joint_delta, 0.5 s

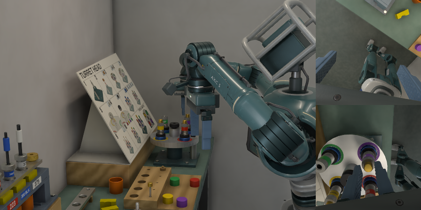R joints 123 76 -106 100 -80 104 -76, 407 -424 1170, 1 0 -100, -98 -18 -1, 23. L joints 159 71 -116 118 129 -115 71, 279 319 1294, -1 0 -100, 34 -94 0, 110. Torso joints 480. Base. Camera 152 1551 1670, 18 -96 -23, -98 -18 -1

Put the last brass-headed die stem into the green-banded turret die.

R512399502547564472643499 B500500500
